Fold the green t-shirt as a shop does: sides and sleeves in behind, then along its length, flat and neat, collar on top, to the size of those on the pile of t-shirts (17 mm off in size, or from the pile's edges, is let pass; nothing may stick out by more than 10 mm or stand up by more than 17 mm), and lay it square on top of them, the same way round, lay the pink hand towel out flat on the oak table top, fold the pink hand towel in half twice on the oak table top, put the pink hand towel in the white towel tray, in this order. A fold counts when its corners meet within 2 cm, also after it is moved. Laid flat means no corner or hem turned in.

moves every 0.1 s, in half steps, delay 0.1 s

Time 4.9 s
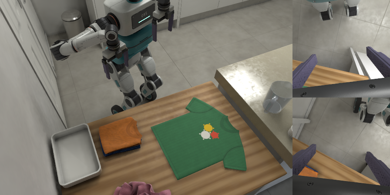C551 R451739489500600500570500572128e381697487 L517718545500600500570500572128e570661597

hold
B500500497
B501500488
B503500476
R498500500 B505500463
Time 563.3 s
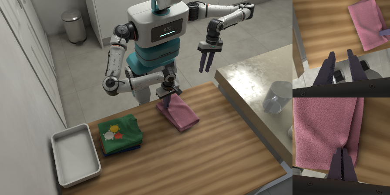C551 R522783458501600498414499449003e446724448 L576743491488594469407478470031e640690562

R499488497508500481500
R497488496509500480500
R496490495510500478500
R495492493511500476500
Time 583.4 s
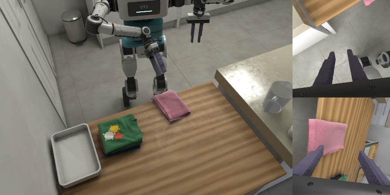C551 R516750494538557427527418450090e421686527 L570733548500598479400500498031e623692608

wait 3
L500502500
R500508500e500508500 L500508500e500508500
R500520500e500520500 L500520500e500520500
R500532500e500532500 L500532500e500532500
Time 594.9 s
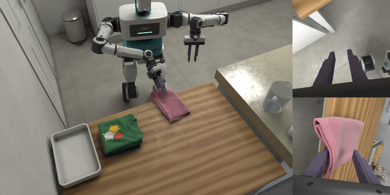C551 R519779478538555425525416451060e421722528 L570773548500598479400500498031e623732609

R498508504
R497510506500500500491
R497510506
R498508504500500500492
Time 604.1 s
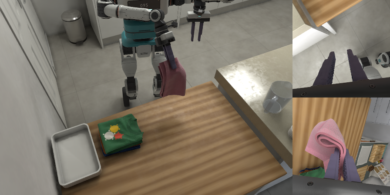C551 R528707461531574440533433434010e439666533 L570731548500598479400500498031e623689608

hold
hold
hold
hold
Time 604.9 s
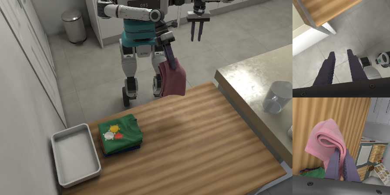C551 R528707461531574440533433434010e439666533 L570731548500598479400500498031e623689608

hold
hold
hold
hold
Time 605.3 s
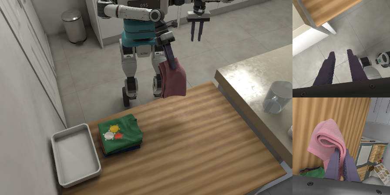C551 R528707461531574440533433434010e439666533 L570731548500598479400500498031e623689608

B502500499
B509500497
B519500493
B530500488
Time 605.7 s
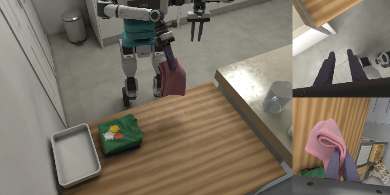C551 R527707460530574440533433434010e439666532 L570730547500598479400500498031e623689607

B539499484
B547499481
B555499478
R498502498 B561499475
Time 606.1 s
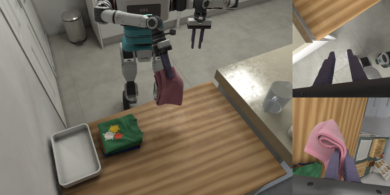C551 R521707442528574439530433433010e437666518 L568731527499598479400500503031e624689585

B564498474
R498502500502502500500 B566498473
B567498473
B566499473
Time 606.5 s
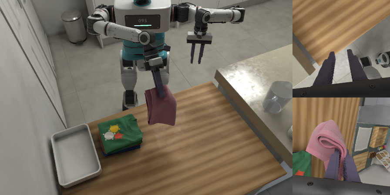C551 R509707412522574437525433430010e431666495 L562731493498598479401500511031e623689546

B564499474
B559499476
B553499479
B546499482
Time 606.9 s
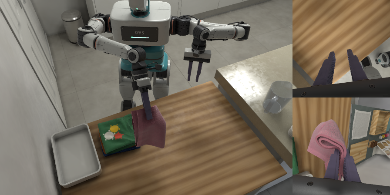C551 R493707380517575435519433428010e422666467 L553731456496598480402500519031e617689500

B538499485
B528499488
B518500492
hold
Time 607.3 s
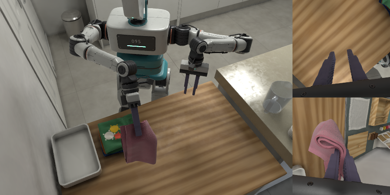C551 R485708365514575435516433427010e418666457 L547731439495598480403500523031e614689484

hold
hold
hold
hold
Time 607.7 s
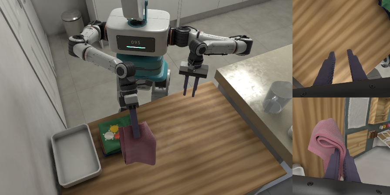C551 R484707364514574435516433427010e417666456 L547731437495598480403500524031e614689482

hold
hold
hold
hold
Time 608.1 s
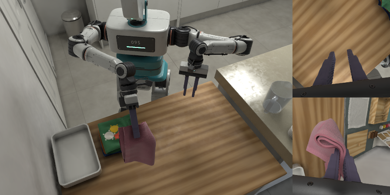C551 R484707364514574435516433427010e417666456 L547731437495598480403500524031e614689482

hold
hold
hold
hold
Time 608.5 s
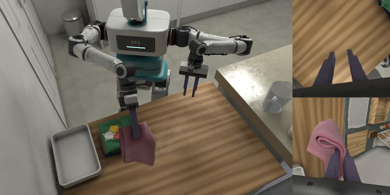C551 R484707364514574435516433427010e417666456 L547731437495598480403500524031e614689482

hold
hold
R492500497
R481500493500498500500
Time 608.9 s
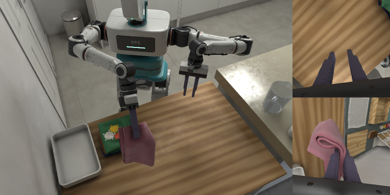C551 R484707364514574435516433427010e417666456 L547731437495598480403500524031e614689482

R470500488500496498500
R462500485500496498500
R453500484498496498500
R451502483498494498500
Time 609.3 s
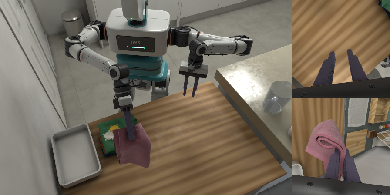C551 R478707362516574435517433428010e412667456 L547731437495598480403500524031e614689482

R449500481498494498500
R451500479498496498500
R451500481498496498500
R449500481498494498500
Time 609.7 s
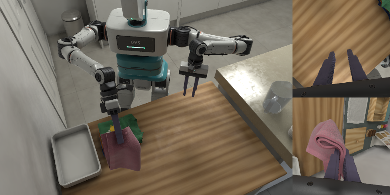C551 R465708357519573434520431430010e402670457 L547731437495598480403500524031e614689482

R449498481498494500500
R449500481498494500500
R451500481496494499500
R449500481496494499500
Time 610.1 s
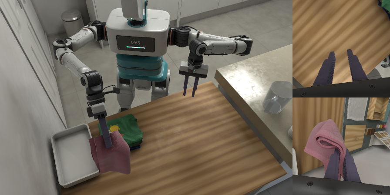C551 R456708353522572434523430432010e397673458 L547731437495598480403500524031e614689482

R449500481498494500500
R449502481498494500500
R451502481496494499500
R449504481496494499500
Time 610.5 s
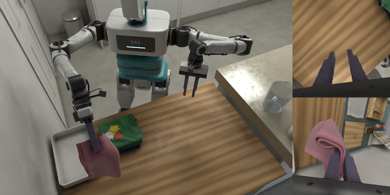C551 R445708349526570434525429434010e393676459 L547731437495598480403500524031e614689482

R451506483496494499500
R451506483496496499500
R449508483496496499500
R451510483494496499500
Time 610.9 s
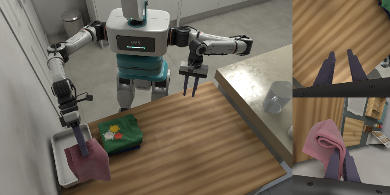C551 R434709345529568433527427437010e389680459 L547731437495598480403500524031e614689482

R453516484494496499500
R456522486496496499500
R460526487496494499500
R466532489
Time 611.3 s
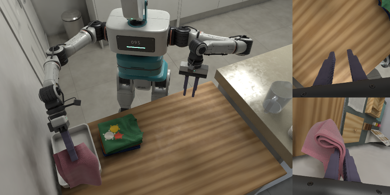C551 R423713342532566432528425440010e387684460 L547731437495598480403500524031e614689482

R473536492496496501500
R479536495496496501500
R483530496498496498500
R488520498
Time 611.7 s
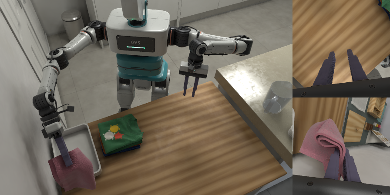C551 R417721340535565432530424443010e386690460 L547731437495598480403500524031e614689482

R494512499
hold
hold
R502498500
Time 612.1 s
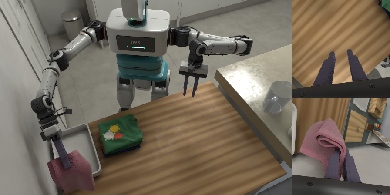C551 R415723340536564432530423443010e386691460 L547731437495598480403500524031e614689482

hold
hold
R500498500
R502496500
hold
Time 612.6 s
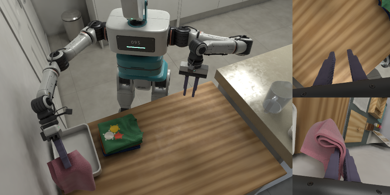C551 R415723340536564432530423443010e386691460 L547731437495598480403500524031e614689482

hold
hold
hold
hold
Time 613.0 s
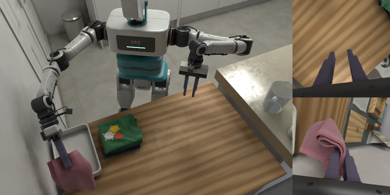C551 R416723340536564432530423443010e386691460 L547731437495598480403500524031e614689482

hold
hold
hold
hold
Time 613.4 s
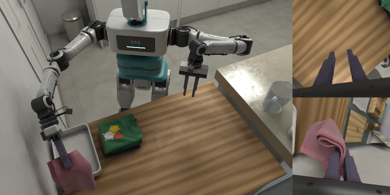C551 R416723340536564432530423443010e386691460 L547731437495598480403500524031e614689482

hold
hold
R500506500
R498512500
R498520500
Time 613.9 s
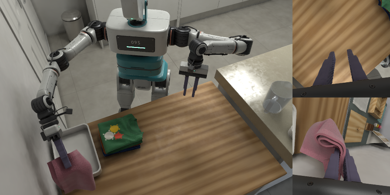C551 R416723340536564432530423443010e386691460 L547731437495598480403500524031e614689482

R498526502
R497530506
R493530511500500502500
R490526517502500502500
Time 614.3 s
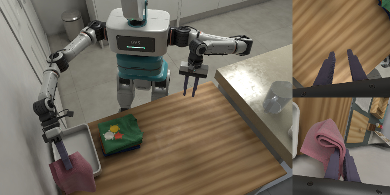C551 R415729340536564432530423443010e384694460 L547731437495598480403500524031e614689482

R489524524505502503500
R489522526506502503500
R488522528508502503500
R488522528509502505500
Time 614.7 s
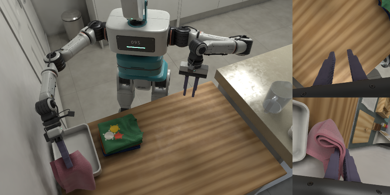C551 R413734345533567434530426440010e379695464 L547731437495598480403500524031e614689482

R488522528507500505500
R488520528506500503500
R488524528506502503500
R490524528506502503500
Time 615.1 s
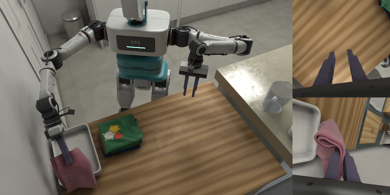C551 R410739351531572437531430436010e375695467 L547731437495598480403500524031e614689482

R490522528506502503500
R490522528508502503500
R488522528508502503500e484496514
R490524528506500503500e482496515
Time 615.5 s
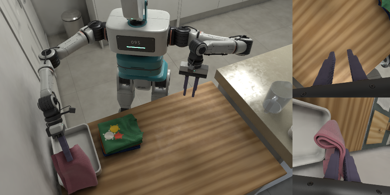C551 R408744357528575440531434432010e371696470 L547731437495598480403500524031e614689482

R487522526506500503500e484496514
R489524526506502503500
R489522526506502503500
R490524528
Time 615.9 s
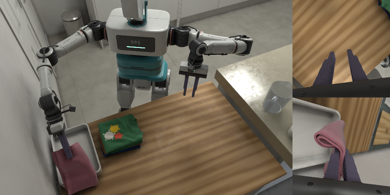C551 R405749362526578442532437429010e367695474 L547731437495598480403500524031e614689482

R489524526
R489524526502502502500
R489522524
R489524526
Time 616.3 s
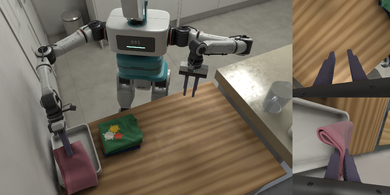C551 R403754368525579443532438428010e364697478 L547731437495598480403500524031e614689482

R489524526502500500500
R491522523
R493520519
R492516515502502500500
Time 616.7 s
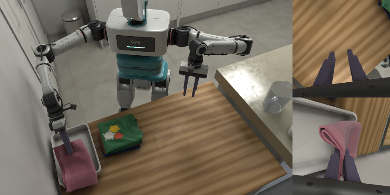C551 R401759374525579443531438428010e360699483 L547731437495598480403500524031e614689482

R496512513
hold
hold
hold
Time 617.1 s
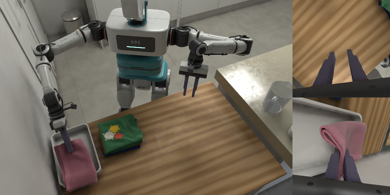C551 R400762376524579443530438427010e359699484 L547731437495598480403500524031e614689482

hold
hold
hold
hold
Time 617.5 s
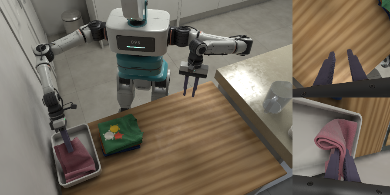C551 R400762376524579444530439427010e359699484 L547731437495598480403500524031e614689482

hold
hold
hold
hold
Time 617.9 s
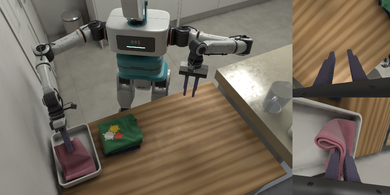C551 R400762376524579444530439427010e359699484 L547731437495598480403500524031e614689482

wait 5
R497504505500500500500
R495506509498500500500
R494510513498500500500
R494514517498500498500
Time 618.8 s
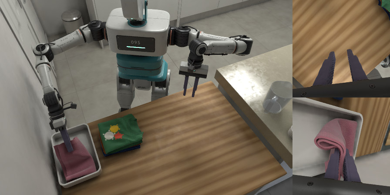C551 R399763377524578442530437428010e357700486 L547731437495598480403500524031e614689482

R493516519498500498500
R491518521496500499500
R491516521496500499500
R491518521496500499500
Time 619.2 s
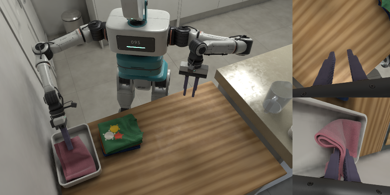C551 R398766381525576440530435430010e355701490 L547731437495598480403500524031e614689482

R491518521495500497500
R491518521495500497500
R491516521496500499500
R491516521496500499500
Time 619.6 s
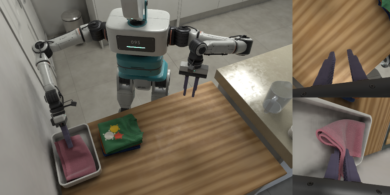C551 R395770386527573437528432433010e352703497 L547731437495598480403500524031e614689482

R491518521495500497500
R493518521494500497500
R493516519494500497500
R494514517494500497500
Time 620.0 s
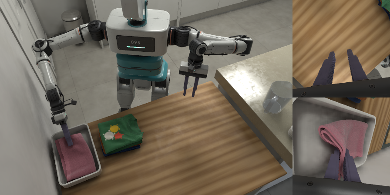C551 R394774390528570435527429435010e350704501 L547731437495598480403500524031e614689482

R494510513
R495508511
R497504505498500500500
hold
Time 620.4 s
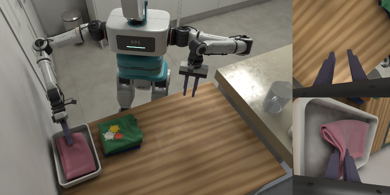C551 R393776393528569433526427437010e349705505 L547731437495598480403500524031e614689482

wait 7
R500502502
R501506504
R499510504
R497510506
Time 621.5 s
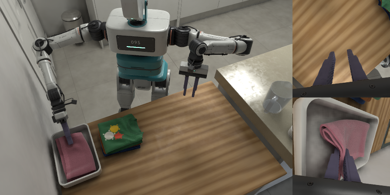C551 R393776393528568433526427437010e349705505 L547731437495598480403500524031e614689482

R495512509
R497514508
R497514506
R497512505
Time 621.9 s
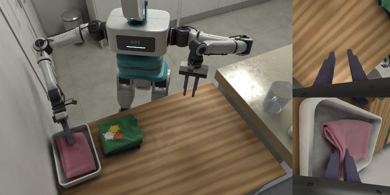C551 R392779395528568433526427437010e349706506 L547731437495598480403500524031e614689482

R497510505
R499506504500500500510
R500502502500500500504
R502500500500500500512
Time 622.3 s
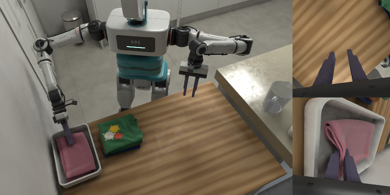C551 R391781396528568433526427437010e349706507 L547731437495598480403500524031e614689482

R502496498
R501494496500500500515
R503492494
R503494494500500500507
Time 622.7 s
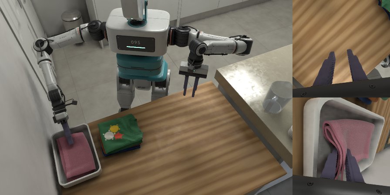C551 R392781396528568433526427437029e349706507 L547731437495598480403500524031e614689482

R503494494
R501494496
hold
hold
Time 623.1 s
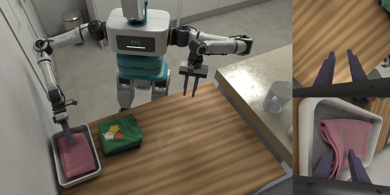C551 R392779394528568433526427437036e349706506 L547731437495598480403500524031e614689482

R500500500
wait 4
R500502500
hold
hold
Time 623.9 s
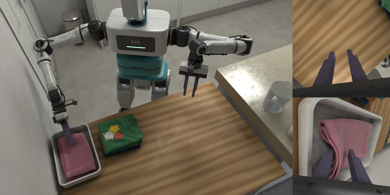C551 R392779394528568433526427437036e349706506 L547731437495598480403500524031e614689482

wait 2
R498498502
R497498506
R495496511
R494494515
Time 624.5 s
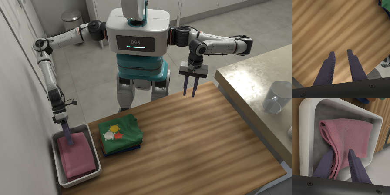C551 R392779395528568433526427437036e349705507 L547731437495598480403500524031e614689482

R494492515
R494490515
R494488513
R494486513502500500503
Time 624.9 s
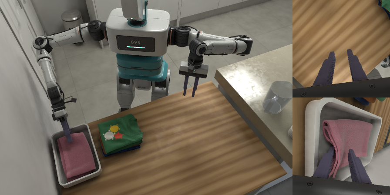C551 R391778398528568433526427437036e348705510 L547731437495598480403500524031e614689482

R496484513
R494484513500500500504
R494484513500500502500
R496484513502498502500
